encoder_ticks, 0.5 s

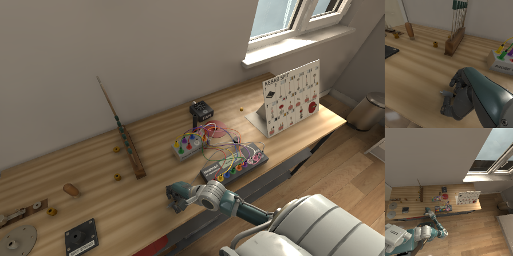R joints -18 34 -21 111 32 -35 32, 362 -87 11, -3 51 -86, 100 4 -1, 15, tips 17 26 106, 17 68 108, 6 43 75, -10 41 66, -22 39 59. Torso joints 782. Base. Camera 118 -43 740, 57 -33 -75, -51 -86 0
1839,2431,1806,3313,2411,1652,2410,15,17,26,106,17,68,108,6,43,75,-10,41,66,-22,39,59,782,0,0,2048

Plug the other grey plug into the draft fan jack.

1843,2427,1797,3289,2414,1671,2400,15,17,25,106,17,69,107,7,43,75,-10,41,66,-21,39,59,782,0,0,2048
